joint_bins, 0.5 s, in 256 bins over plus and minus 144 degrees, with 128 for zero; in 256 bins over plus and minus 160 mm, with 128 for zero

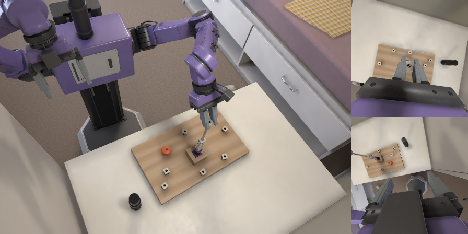R joints 156 24 78 70 -2 -132 99, 427 -101 473, 38 10 -92, 2 -99 -10, 94. L joints 136 40 73 77 66 108 6, 607 263 327, 49 7 -87, 13 -99 -1, 20. Torso joints 718. Base. Camera 895 -52 1042, -42 27 -87, 41 91 8

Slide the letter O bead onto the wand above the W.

128 128 128 128 128 128 128 255 123 133 128 138 126 121 136 1 128 128 128 128
